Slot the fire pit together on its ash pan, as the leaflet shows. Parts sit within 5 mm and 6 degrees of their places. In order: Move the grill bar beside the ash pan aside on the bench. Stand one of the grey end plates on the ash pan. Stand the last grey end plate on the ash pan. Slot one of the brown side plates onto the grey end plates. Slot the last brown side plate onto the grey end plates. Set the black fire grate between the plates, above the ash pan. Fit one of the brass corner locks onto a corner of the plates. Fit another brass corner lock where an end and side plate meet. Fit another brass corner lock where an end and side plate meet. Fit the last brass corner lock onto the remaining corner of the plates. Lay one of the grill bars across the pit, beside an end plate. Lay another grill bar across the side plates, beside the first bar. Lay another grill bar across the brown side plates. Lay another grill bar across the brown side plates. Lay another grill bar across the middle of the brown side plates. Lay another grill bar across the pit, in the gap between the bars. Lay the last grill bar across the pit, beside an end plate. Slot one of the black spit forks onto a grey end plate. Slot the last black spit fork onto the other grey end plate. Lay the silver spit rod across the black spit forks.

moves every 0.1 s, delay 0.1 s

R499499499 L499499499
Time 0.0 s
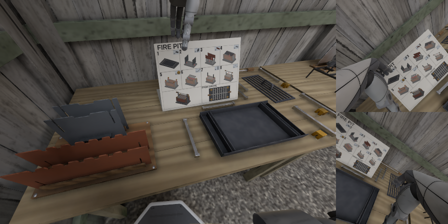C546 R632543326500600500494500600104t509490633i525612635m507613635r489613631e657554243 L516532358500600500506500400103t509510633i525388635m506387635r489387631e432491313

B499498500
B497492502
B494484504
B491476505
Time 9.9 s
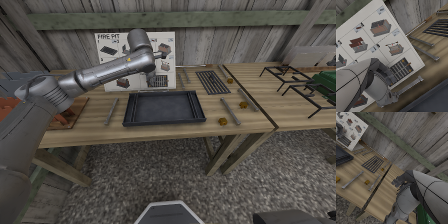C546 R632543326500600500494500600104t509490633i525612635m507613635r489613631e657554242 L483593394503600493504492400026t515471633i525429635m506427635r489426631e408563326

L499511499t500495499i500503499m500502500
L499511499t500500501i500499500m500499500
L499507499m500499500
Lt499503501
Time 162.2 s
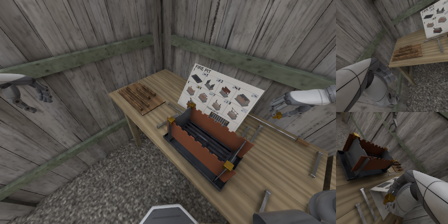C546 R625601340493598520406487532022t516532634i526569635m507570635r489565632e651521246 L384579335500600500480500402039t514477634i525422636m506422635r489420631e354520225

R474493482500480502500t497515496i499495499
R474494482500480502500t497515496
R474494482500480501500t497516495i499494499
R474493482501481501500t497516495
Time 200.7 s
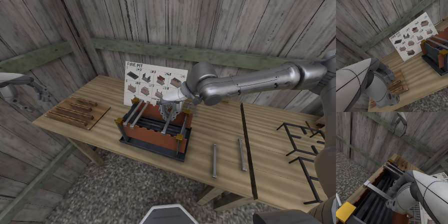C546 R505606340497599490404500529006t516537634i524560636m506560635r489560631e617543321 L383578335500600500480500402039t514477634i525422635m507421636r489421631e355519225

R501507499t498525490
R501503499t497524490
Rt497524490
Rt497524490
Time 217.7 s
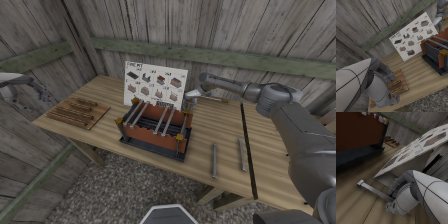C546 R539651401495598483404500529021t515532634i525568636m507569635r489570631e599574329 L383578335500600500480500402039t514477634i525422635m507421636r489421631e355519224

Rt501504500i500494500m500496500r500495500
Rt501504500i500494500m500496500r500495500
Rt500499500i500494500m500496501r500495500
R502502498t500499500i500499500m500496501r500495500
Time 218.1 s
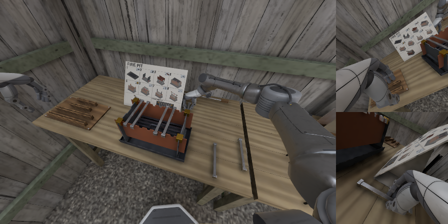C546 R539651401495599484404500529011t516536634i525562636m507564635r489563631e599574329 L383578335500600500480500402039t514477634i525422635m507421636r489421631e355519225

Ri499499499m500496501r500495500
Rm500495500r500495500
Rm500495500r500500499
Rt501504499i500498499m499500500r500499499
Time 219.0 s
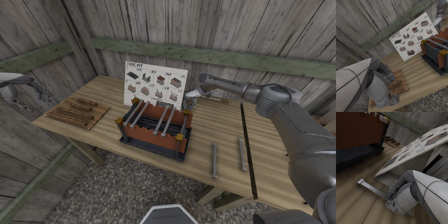C546 R539651401495599484404500529006t516536634i525559635m507559634r489558631e599574329 L383578335500600500480500402039t514477634i525422635m507421636r489421631e355519225

R508493496t502526490r500496498
R514482493t502526490
R518467491t502526490
R517455490t502526490r500497499e523473492
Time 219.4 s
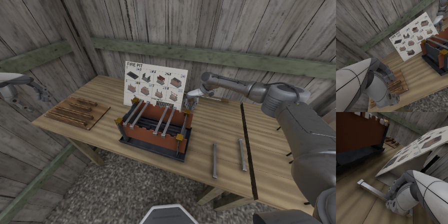C546 R543647399495599484404500529006t516536634i526559635m507559635r489558631e603572327 L383578335500600500480500402039t514477634i525422635m507421636r489421631e355519224

R510447491t502526490e518468494
R504444492t502526490e512468497
R500443493499501500500t502526490e510469496
R499443493t502526490e507471497
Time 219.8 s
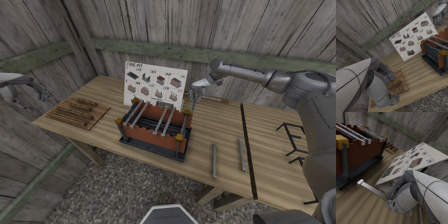C546 R547625396495599484404500529006t516536634i526559635m507559635r489558631e613559324 L383578335500600500480500402039t514477634i525422635m507421636r489421631e355519224

R499442493t502526490e505473497
R499443490t502526490r500496498e505473495
R492446486t502526490e503474496
R483452481t502526490i496486494e501475496
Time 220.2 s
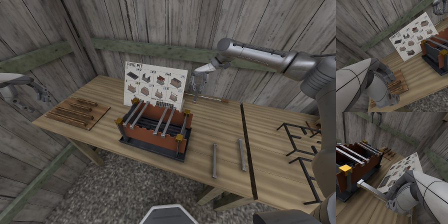C546 R546602393495599484405500530006t516536634i526559635m507559635r488558631e617546321 L383579335500600500480500402039t514477634i525422635m507421636r489421631e355519224

R472465475t502526490
R463480470t502526490r500497499
R458492467t502525490
R456499466499499501500t502525490i498484493e491493505
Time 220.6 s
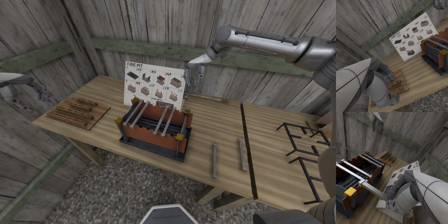C546 R532589382495599484405500530006t516536634i523559635m507558635r488557630e618537320 L383578335500600500480500402039t514477634i525422635m507421636r489421631e355519225

R456502466t502525490
R457502466499499501500t502525490
R457503466t502525490
R456502466t501525490e479495512
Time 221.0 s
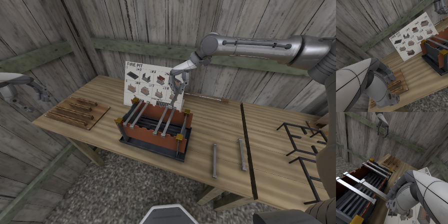C546 R513591368495598482404501529006t516536634i523559635m507558635r488557631e614534322 L383578335500600500480500402039t514477634i525422635m507421636r489421631e355519225

R456502465t501525490e477493512
R458504467499499501500t501525490e475496513
R465514472t501525491
R475523479t501525491
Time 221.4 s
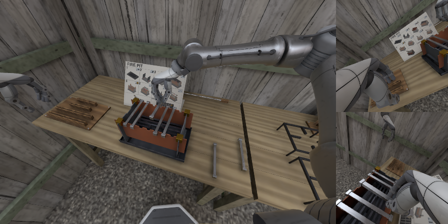C546 R494593355495598482404501528006t516536634i523559635m507558635r488557631e605532327 L383579335500600500480500402039t514477634i525422635m507421636r489421631e355519225

R487526488t501525490
R497523495t501525490
R502513499t500525490
Rt500525490
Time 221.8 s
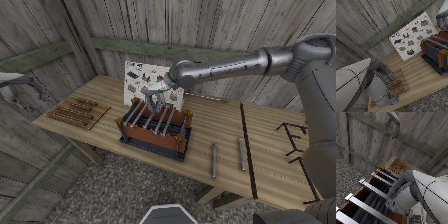C546 R489604350495598481404501528006t516536634i523559635m507558635r488557630e600537330 L384579335500600500480500402039t514477634i525422635m507421636r489421631e355519225

Rt500525490
Rt500525490
Rt500525491
R502499499499499501500t500525491i499484493
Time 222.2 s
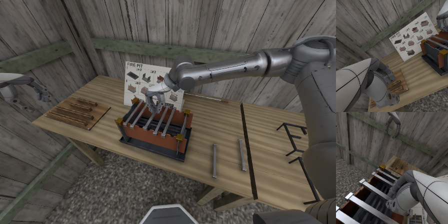C546 R489604351495598481404500528006t516536634i523559635m507558635r488557630e600538330 L383579335500600500480500402039t514477634i525422635m507421636r489421631e355519225

R502500499499497501500t500525490
R502501499498497501500t499525490
R501501499498497501500t499525491i498485494
R501503500498497501500t499525491
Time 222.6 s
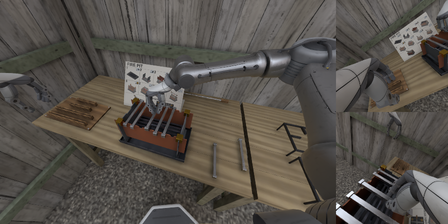C546 R489605350494598479403500525006t516536634i525559635m507558635r488557631e600539331 L384579335500600500480500402039t514477634i525422635m507421636r489421631e355519225

R502506500t499525491
R502508499t499525490m499494497
R502509499t499526491
R502510499t499526490
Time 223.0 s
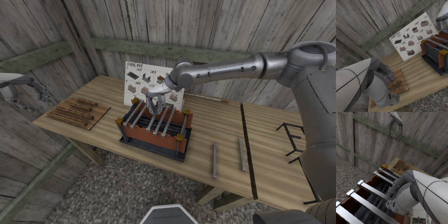C546 R489607351494597478403499522006t516536634i526558635m506558634r488558631e599541331 L383579335500600500480500402039t514477634i525422635m507421636r489421631e355519225

R502509499499500500500t503527490i497487494
Rt503527490
Rt503527490
Rt503526490
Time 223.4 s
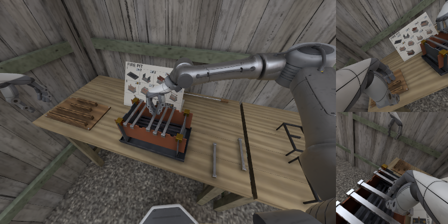C546 R489607351493597478403498522006t516536634i526558635m506558634r488558631e599542332 L383579335500600500480500402039t514477634i525422635m507421636r489421631e355519226

Rt503526490
R501506499t503527490
R500505499t503527490
Rt503527490
R501506499t503527490
R501507499t503527490
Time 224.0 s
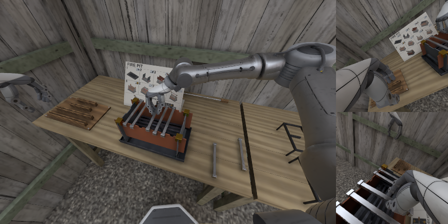C546 R488607351494597478403499522006t516536634i526558635m506558634r488558631e599542332 L383579335500600500480500402039t514477634i525422635m507421636r489421631e355519225

R501508499t503527490e498502501
Rt503527490
Rt503527490
Rt503527490
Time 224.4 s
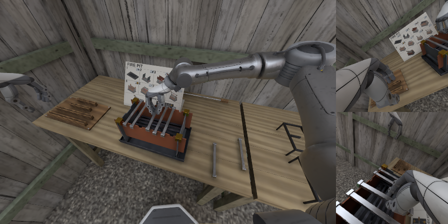C546 R488607352494597478403499523006t516535634i526558635m506558634r488557631e598541332 L383578335500600500480500402039t514477634i525422635m507421636r489421631e355519226

Rt503527490
Rt503527490
R503506498500504500500t503527490
R505505497500507500500t503527490
Rt503527490
Rt503526490
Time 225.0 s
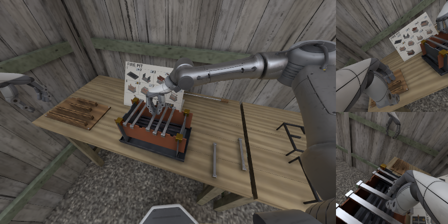C546 R489607351492597478404499527006t516536634i526558635m506559634r488559631e600541331 L383579335500600500480500402039t514477634i525422635m507421636r489421631e355519225

R502507498t503526490m500493497
R503508498t503526490
Rt503526490
R502508498499501499500t503526490
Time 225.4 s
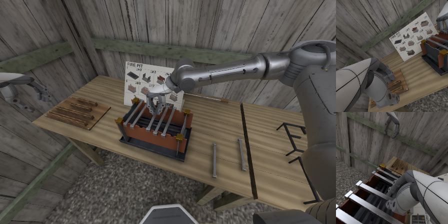C546 R489607351492597479404498528006t516536634i526558635m507559634r488559631e600541331 L383578335500600500480500402039t514477634i525422635m507421636r489421631e355519225

Rt503526490
Rt503526490r501497499
R503507499500500500500t503526490
R501506499500497500500t503526490
R499505499499494500500t503526490
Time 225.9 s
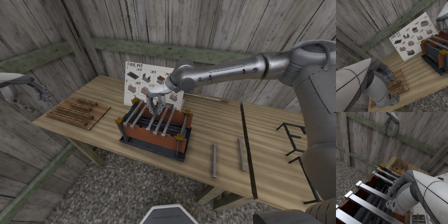C546 R489607351492597479404498528006t516536634i526558635m507559634r489559631e600541331 L383578335500600500480500402039t514477634i525422635m507421636r489421631e355519225

R499505499499495500500t503526490
Rt503526490
R501506499t503527490m499494498
R501507499t503527490
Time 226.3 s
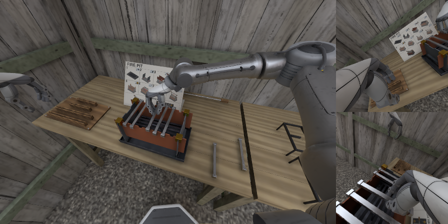C546 R488607351493597477403498523006t516536634i526558635m507558634r489558631e599541332 L383578335500600500480500402039t514477634i525422635m507421636r489421631e355519225

R501508499t503527490
Rt503527490
Rt503527490m500494497r500497499
Rt503527490
R501507498t503527490
R503505498t503527490e500500500
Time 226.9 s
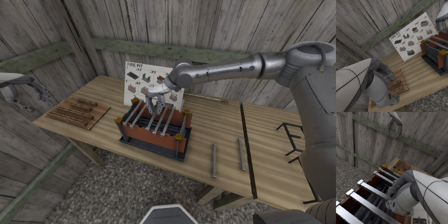C546 R488607352493597478403498523006t516536634i526558635m506558634r489558631e598542332 L383578335500600500480500402039t514477634i525422635m507421636r489421631e355519226

R505504497t503527490
Rt503526490
R504505498t503526490
R503506498t503526490
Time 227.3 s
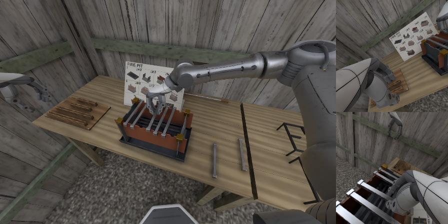C546 R489607351493597477403498523006t516536634i526558635m506558635r489558631e600541331 L383579335500600500480500402039t514477634i525422635m507421636r489421631e355519225

R503507498500500499500t503526490
Rt503526490
Rt503526490
Rt503526490
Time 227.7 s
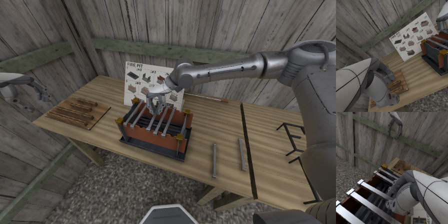C546 R489607351493597478403498523006t516536634i526558635m506558635r489558631e599541331 L384578335500600500480500402039t514477634i525422635m507421636r489421631e355519225

R503507498t503526490
Rt503526490
R502506499500497499500t503526490
R501504499500494500500t503526490
Rt503526490i496486494
R501505499t503526490
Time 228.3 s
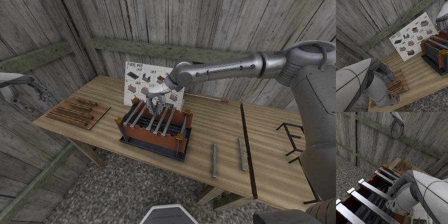C546 R489607351494597478402499519006t516536634i526559635m506558635r489557631e599541332 L383578335500600500480500402039t514477634i525422635m507421636r489421631e355519225

R502506498t503526490
R502507498t503526490
Rt503526490
R502507499t503526490
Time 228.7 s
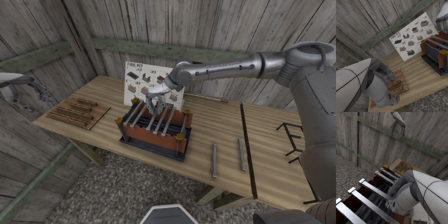C546 R489607351494597478402498518006t516536634i525559635m506558634r489557631e598542332 L383578335500600500480500402039t514477634i525422635m507421636r489421631e355519225

Rt502526490
Rt502526490
Rt502526490
R502502499500501499500t502526490
R502496498500503499500t502526490
R501492498500503500500t502526490
R501489498500503500500t502525491
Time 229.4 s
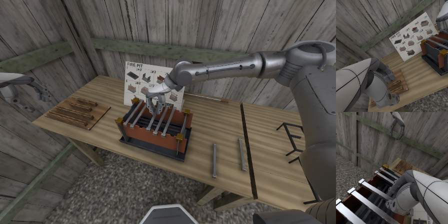C546 R489607351495597477402499520006t516536634i525559635m506559635r489558631e599541331 L383579335500600500480500402039t514477634i525422635m507421636r489421631e355519225

R502491498t502525491
Rt502525491
R501499499t502525491
Rt502525490
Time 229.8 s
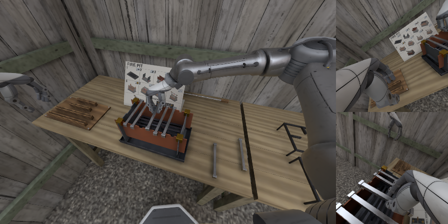C546 R489604351494597478403499522006t516536634i525559635m506559635r489558631e599539331 L384578335500600500480500402039t514477634i525422635m507421636r489421631e355519225

Rt502525490
Rt502525490
Rt502525491
R502499498t502525491
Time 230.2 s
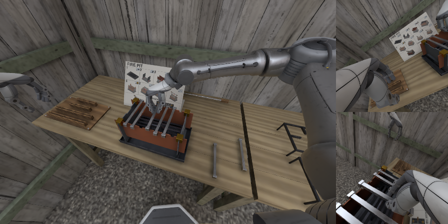C546 R489604351494597478402499522006t516536634i525559635m506559635r489558631e599539331 L384578335500600500480500402039t514477634i525422635m507421636r489421631e355519225

Rt502525491
Rt502525490
Rt502525490
Rt502525490
R501500499499501500500t501525490
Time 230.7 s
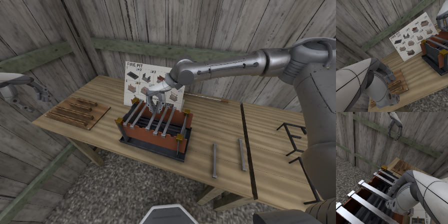C546 R489604351494597478402499522006t516536634i525559635m506559635r489558631e600539331 L383578335500600500480500402039t514477634i525422635m507421636r489421631e355519225

R501501499498501499500t501525491m500493497
R501504500497502499500t501525491
R501506500496502499500t501525490e493501503
R501508500497502499500t501525490e494504503
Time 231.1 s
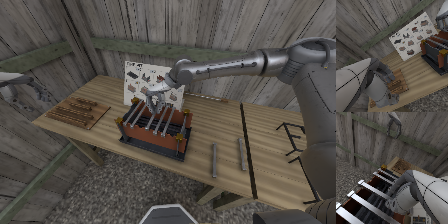C546 R489605351495597475403501524006t516536634i525559635m506559635r489558631e599540331 L383578335500600500480500402039t514477634i525422635m507421636r489421631e355519225

R501510499499501499500t501525490e497506502
R502510498t501525491e497507502
Rt501525491m499492496
R501500499t501525490
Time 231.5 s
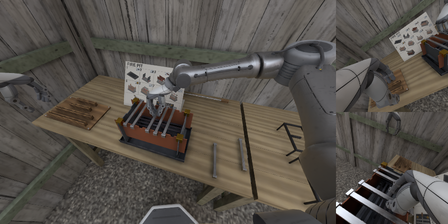C546 R489610351496596472403503525006t516536634i525559635m506559635r489558631e598541332 L384578335500600500480500402039t514477634i525422635m507421636r489421631e355519225

Rt501525490
Rt501525490
Rt501525490
Rt500513496i499493497m500496498r500499500
Rt500500501i500499500m500499500r500500501
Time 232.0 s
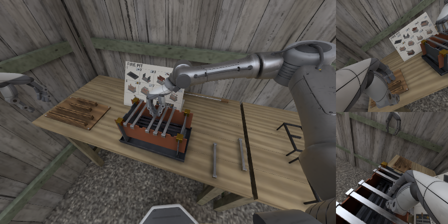C546 R489610351496596473403503525006t516536634i525559635m505558635r489558631e598541332 L383578335500600500480500402039t514477634i525422635m507421636r489421631e355519225

Rt500499500i500501500m500501500r500501500
hold
Rt500500499i500501500m500501500r500502499
Ri500501500m500502500
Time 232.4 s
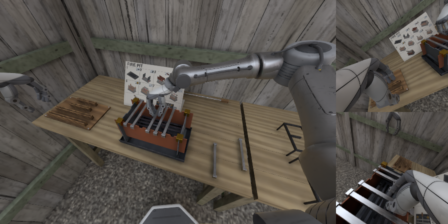C546 R489610351496596473403503525011t516533634i525561635m506560635r489559631e598541332 L384578335500600500480500402039t514477634i525422635m507421636r489421631e355519225

Rt499496500i500506500m500506500r500505500
Rt499493500i500510500m500511500r500509500
Rt499491500i500512500m501512500r500509500
Rt499491500i500512500m501512501r500510500
Rt499491500m501508501r500511501
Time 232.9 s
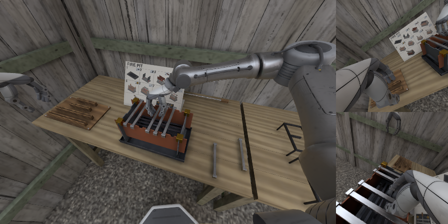C546 R489610351496596473403503525026t515528634i525570635m506570635r489567631e598541332 L384578335500600500480500402039t514477634i525422635m507421636r489421631e355519225

Rt498491500m500505500r500509501
Rt498490500
Rt498490500
Rt498489501
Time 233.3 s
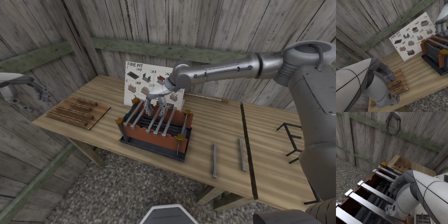C546 R489610351496596473403503525036t515526633i525578635m506578635r489579632e598541332 L384579335500600500480500402039t514477634i525422635m507421636r489421631e355519225

Rt498488501
R503495498t498488501
R504487498t498487501
R504479499t498488501
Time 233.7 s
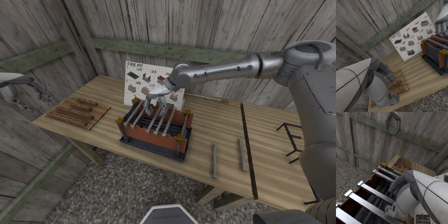C546 R489609351496596473403503525038t514524633i525578635m506579635r489579632e598541332 L384579335500600500480500402039t514477634i525422635m507421636r489421631e355519225

R503472498t498489501
R501472498t500498500
R501477499t501508500
R500485500t502510500e499492499
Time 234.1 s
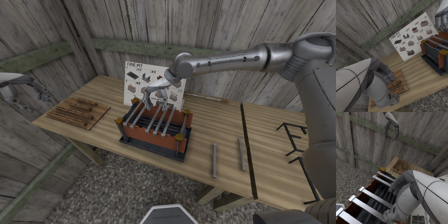C546 R489599351495596473403503525050t512512634i525578635m506579635r489579632e598536331 L384578335500600500480500402039t514477634i525422635m507421636r489421631e355519225

R501492499e497494500
hold
hold
hold
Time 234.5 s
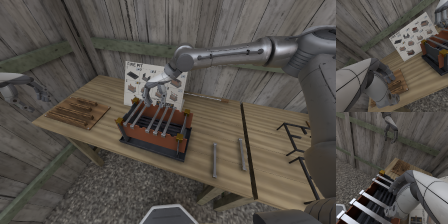C546 R489595351496596473403503525040t514522634i525578635m506579635r489579632e599533330 L384578335500600500480500402039t514477634i525422635m507421636r489421631e355519225

R501500499 B500502497
B500506489
B500513478
B501520466
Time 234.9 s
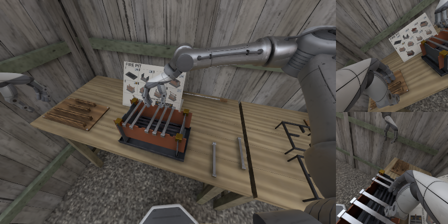C546 R489595351495596473403503525040t514522634i525578635m506579635r489579632e598533331 L383578335500600500480500402039t514477634i525422635m507421636r489421631e355519224

B501526455
B501531446
B502536437
B503540430
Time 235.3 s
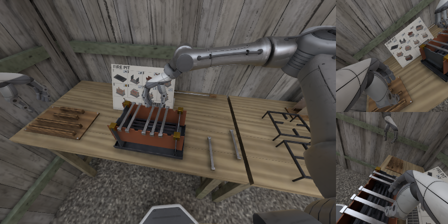C546 R489595351496596473403503525040t514522634i525578635m506579635r489579632e597533333 L383578335500600500480500402039t514477634i525422635m507421636r489421631e357519221

B503543425
B503545423
B503546421
B503545422
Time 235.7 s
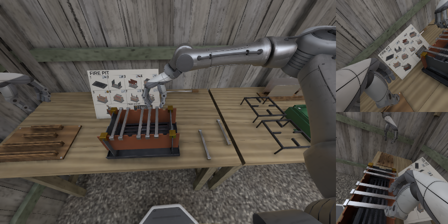C546 R489595351496596473403503525040t514522634i525578635m506579635r489579632e597533333 L383578335500600500480500402039t514477634i525422635m507421636r489421631e357519221

B503543424
B503541429
B502538435
B502533443
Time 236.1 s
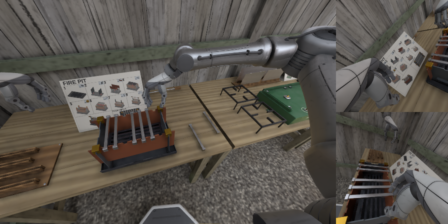C546 R489595351495596473403503525040t514522634i525578635m506579635r489579632e598533333 L384578335500600500480500402039t514477634i525422635m507421636r489421631e357519222

B501527452
B501521463
B500515474
B500508486
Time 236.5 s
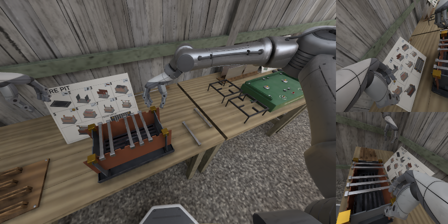C546 R490595351496596473403503525040t514522634i525578635m506579635r489579632e599533331 L384578335500600500480500402039t514477634i525422635m507421636r489421631e356519223

hold
hold
hold
hold
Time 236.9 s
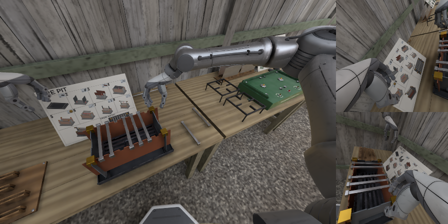C546 R489595351495596473403503525040t514522634i525578635m506579635r489579632e599533330 L384578335500600500480500402039t514477634i525422635m507421636r489421631e355519225

hold
R510504503501497500500t500502500i500498500m500499500r500497500
R521510508502494500500i500499500r500496500
R533516514503491500500t501507499i499496500m500498500
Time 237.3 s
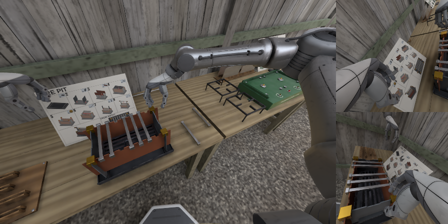C546 R492596352497596473403503523038t514523634i525577635m506578635r489577632e600534330 L384578335500600500480500402039t514477634i525422635m507421636r489421631e355519225

R540520517504489500500t500502500i500499500m500499500
R544523519504487500500t500502500i500499500e517521494
R545524520504486500500t500508498i500495499m500497499e515521494
R545524520504486500500t500501500i500499500m500499500e512521495
